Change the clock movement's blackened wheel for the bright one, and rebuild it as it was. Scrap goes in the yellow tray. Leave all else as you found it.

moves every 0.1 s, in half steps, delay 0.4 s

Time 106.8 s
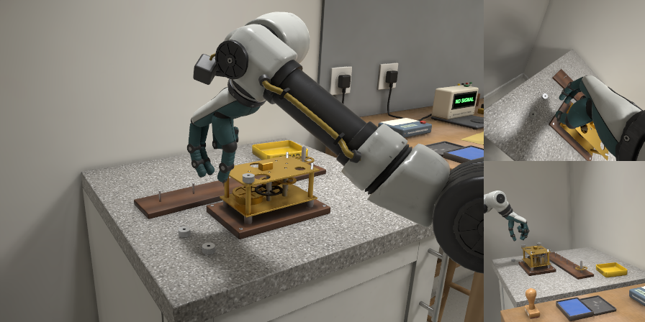C519 R491563411500600499445501583022t515529624i523566625m506567625r490540565l479539559e558549346

R510496557502608499500
R512496553502604499500
R510496547502592499500
R509496536500572500500
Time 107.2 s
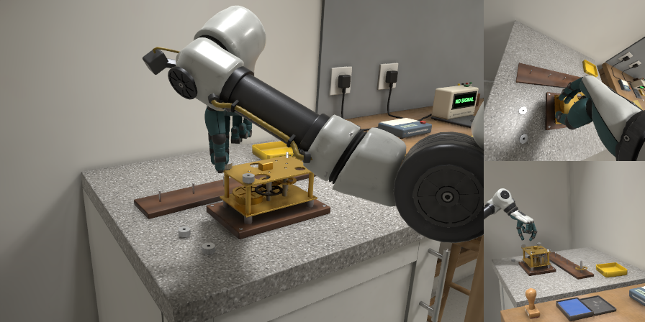C519 R493563422499600499513501599026t515527624i523567626m506567626r490540566l478539560e548541354

R506496518500540500500
R505496504500516500500
hold
hold
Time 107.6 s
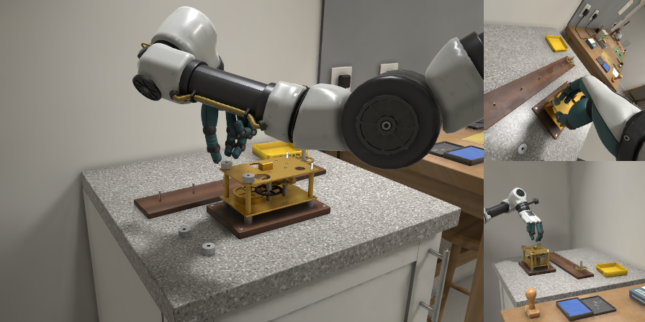C519 R494563432500600500570500572026t515527624i523567626m506567626r490540566l478539560e538524366

R500508497
R499518498t500504501i500494500m500494500
R500526497
R500524497501498502500t500505500i500494499m500494499
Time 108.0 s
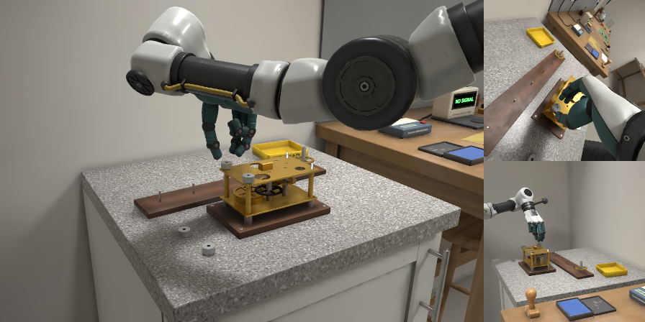C519 R495563434500600500578500562026t515527624i523567626m506567626r490540566l478539560e537522367

R502516496t500506500i500494500m500494500
Rt500506500i500499500m500494500
Rt500501500m500499500
Rt501510497i499495498m500497498r500500499l500500499
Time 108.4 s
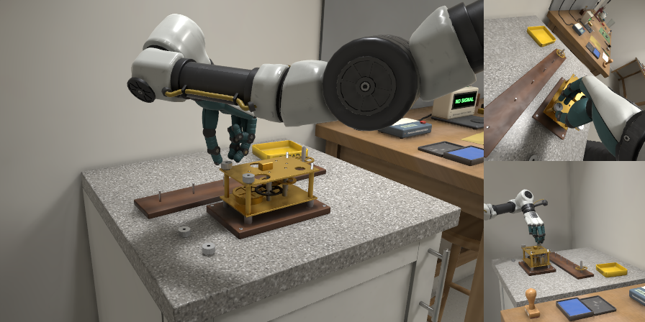C519 R495567434500600500578500563018t515530625i523562626m506562626r490540566l478539560e537522367

Rt501518493i498491496m500493495r500500497l501500497
R500498497500488500500t501517494
R500496497502466499500t501517494i498490497m499492496r500500497l501501497
R500496497500436500500m499492497r500500497l501500497
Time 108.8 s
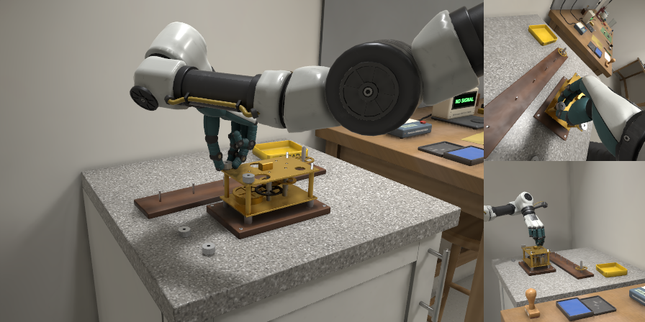C519 R495568434499600500577500563015t515531625i524561626m506560626r490540566l478539560e538523367

R500496497500408500500t502518494i499489497m499491497l500500498
R503496498500390500500t502519494i499488496r500500497l500500498
R503496498501380502500t502521493i498487496m500490496r500500497l500500498
R502496499501374502500t502523491i497486495l500501498
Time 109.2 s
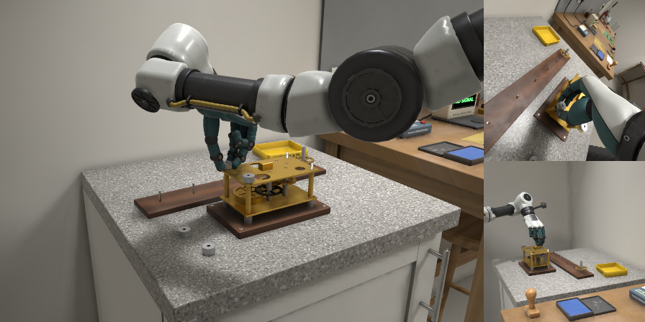C519 R495568434500600500568500573012t515533624i523561625m506559625r490540562l479540556e541529364

R500496497500372500500r500501498l500501498
R500496497502374499500
R500496497500374500500r499501498l500501499
R500496497501374502500
